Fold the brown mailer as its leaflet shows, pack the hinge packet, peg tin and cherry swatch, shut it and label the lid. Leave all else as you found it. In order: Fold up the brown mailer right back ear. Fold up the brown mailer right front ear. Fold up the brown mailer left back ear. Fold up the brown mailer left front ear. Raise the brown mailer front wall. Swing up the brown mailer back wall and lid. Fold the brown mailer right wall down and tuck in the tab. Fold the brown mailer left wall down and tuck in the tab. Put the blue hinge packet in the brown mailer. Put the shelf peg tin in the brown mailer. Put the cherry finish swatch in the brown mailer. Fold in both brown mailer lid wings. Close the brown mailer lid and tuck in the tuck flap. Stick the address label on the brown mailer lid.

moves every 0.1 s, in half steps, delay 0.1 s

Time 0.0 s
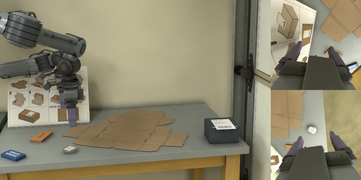C516 R438637624500600500513500401094e417541559 L415644707500600500513500401094e328607725

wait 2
R506504501499498502500
R515512500501496503500
R526518500502496505500e508498512
R538522499502494505500e513494521
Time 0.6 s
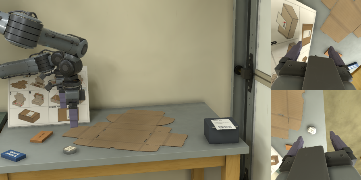C516 R440639624499600500514501401094e418542561 L415644707500600500513500401094e328607725

R553524499503490503500e514492523
R563528494506488502500e516494529
R574526490506486501500e517494531
R586522487507484499500e516492533
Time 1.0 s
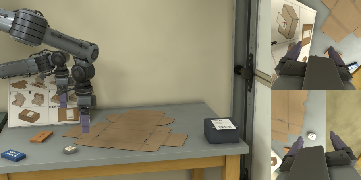C516 R452644623495600503522504403094e421540567 L415644707500600500513500401094e328606725

R598516483507482494500e519490538
R605508477507480490500e517490537
R609496474508478486500e513490531
R609486473507478483500e511488531
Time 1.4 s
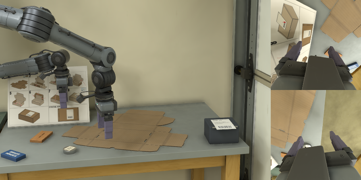C516 R474647619499600508536508407094e425538576 L415644707500600500513500401094e328607725

R608478472504478480500e513490531
R599472472502478479500e513490530
R584470475502480481500e511490524
R570470480500484485500
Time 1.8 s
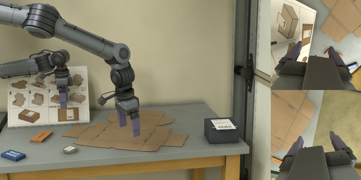C516 R496642613511599512552505415094e427536582 L415644707500600500513500401094e328606725

R555474484499488487500
R534480491499492491500
R515492495500496496500
hold
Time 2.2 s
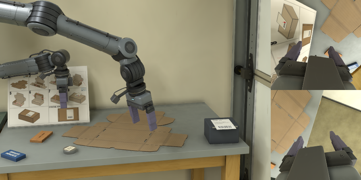C516 R506637610518598513560500420094e428535585 L415644707500600500513500401094e328607725

R500502500500500500500
hold
hold
L501500498
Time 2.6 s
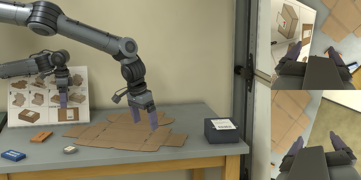C516 R507637610518597513560500420094e428535585 L415644707500600500513500401094e328607725

L508498486501496498500
L522496468500492496500
L538494447499488493500
L547490424498482490500
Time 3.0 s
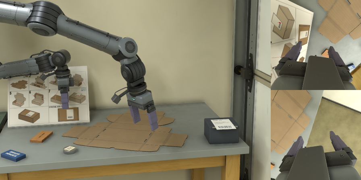C516 R507637610518597513560500420094e428535585 L419644701503600500518499402094e332607725

L554486408497478488500e556496485
L556482398498476484500e562494481
L555480391499474482500
L550480393497472481500
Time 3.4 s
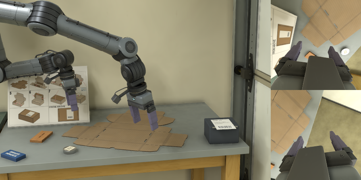C516 R507637610518597513560500420094e428535585 L431640679514599501535496407094e347605722

R500498500 L545480400497472481500
L538484410497474481500
L531486422497476481500
L524490438498480484500
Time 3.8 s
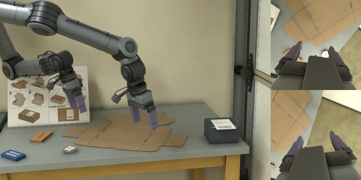C516 R507637610518597513560500420094e428535585 L440637659527596503552488416094e362601720

L519494456499484487500
L513496469498488490500
L507498483498494495500
L502500494499498497500
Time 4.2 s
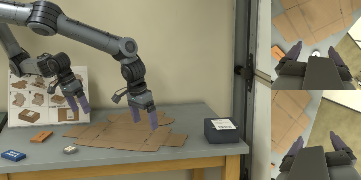C516 R507637610518597513560500420094e428535585 L443636652534594506559483421094e368598718

hold
hold
B500498503
B502493512
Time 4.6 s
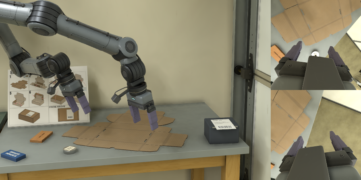C516 R507637610518597513560500420094e428535585 L443636652534594506559483421094e368598718

B504485525
B507476538
B509469550
B511464559
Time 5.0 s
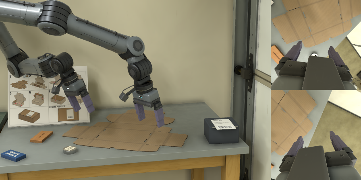C516 R515637621516597515568500427094e440535587 L447636655534594509567483428094e365598713

B512460567
B513457572
B514455574
B514455575
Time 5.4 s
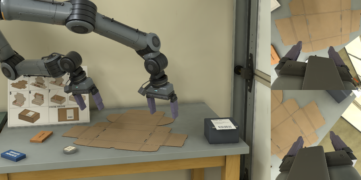C516 R528637644513597518582500443094e462535595 L454636663531594516581483444094e362598702

B514456573
B513459568
B511464561
B509469552
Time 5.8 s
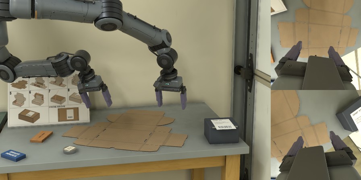C516 R536637669509597521592500461094e481535608 L460636673527594522591483462094e362598692

B507475541
B505482529
B502490516
hold
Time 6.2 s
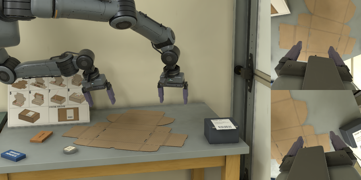C516 R538637681507597521596500471094e489535615 L462636677525594525594483471094e362598687

hold
hold
hold
hold
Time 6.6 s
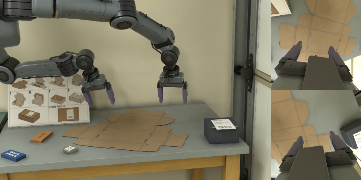C516 R538637681507597521596500470094e489535615 L462636677525594525594483471094e362598687

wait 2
R500508500e500508500 L500508500e500508500
R500524500e500524500 L500524500e500524500
R498542499e499540502 L498542499e500538500
R498550499e498548504 L498548499e498544499
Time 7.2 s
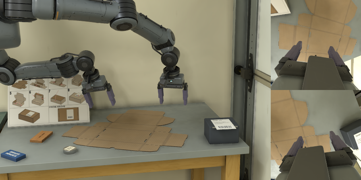C516 R538641681507597521596500470094e489540615 L462639677525594525594483471094e362602687

R500550500e497548503 L500548500e498544499
R502542501e500542500 L502542501e500542500
R502528501e504532495 L500530500e502540501
R500512500 L500512500e502524501
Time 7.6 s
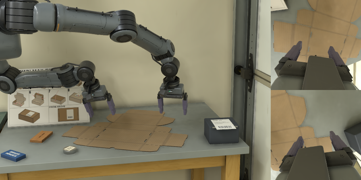C516 R538651681507597521596500470094e489549615 L462650677524594525594483471094e362612687

hold
L502500501
hold
hold
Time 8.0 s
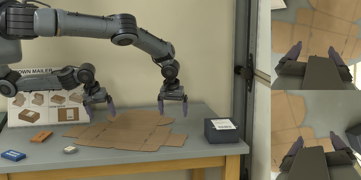C516 R538651681507597521596500470094e489550614 L462650677525594525594483471094e362612687

hold
hold
hold
R501512498500500500460 L500514500500500500460
R501524498500500500460 L501530498500500500460
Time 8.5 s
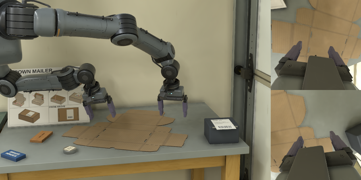C516 R538652681507597521596500470094e489550615 L462651677525594525594483471094e362613686

R499530497500500500460 L499536497500500500460
R501526498500500500460 L499534497
R501526498500500500460 L501534498
R500528500500500500460 L501536498500500500460
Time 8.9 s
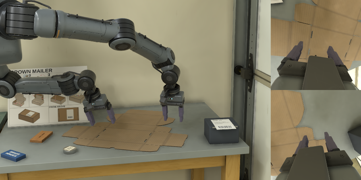C516 R538659680506597521596500470054e487555617 L462659677524594525594483471073e361613685

R501528498500500500460 L499534497500500500460
R501528498500500500460 L499534497500500500460
R501528498 L499532497500500500460
R502528496 L496532498500500500470
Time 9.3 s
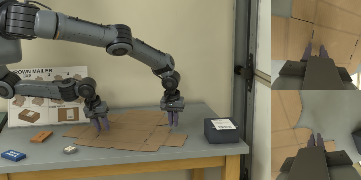C516 R538665680506598521596500470000e484561620 L462667676524594525594483471015e361614684

R501528498 L491530501
R500526500 L487530499
R490516502 L486530498
R481504503
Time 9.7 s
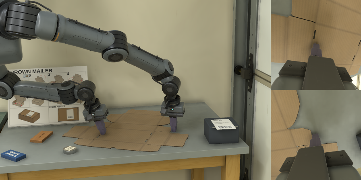C516 R538669680507597521596500470000e480565623 L461668676526593525594482471000e359614684

R481498503
R487490501
R484480502
R480472502
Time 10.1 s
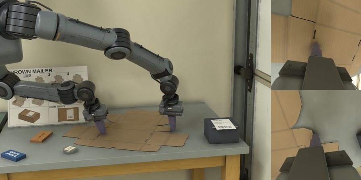C516 R537667681508597521595499470000e484562619 L461668676526593525594482471000e359614684

R472468504
R465468507
R457470510
R450474511
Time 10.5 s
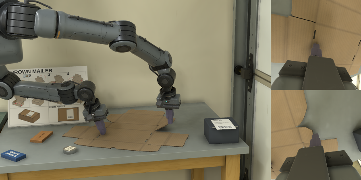C516 R533658682508597521595498470000e489554614 L461668676526593525594482471000e359614684

R444484513 L486530498
R440492514e508480492
R443500513
R450502511
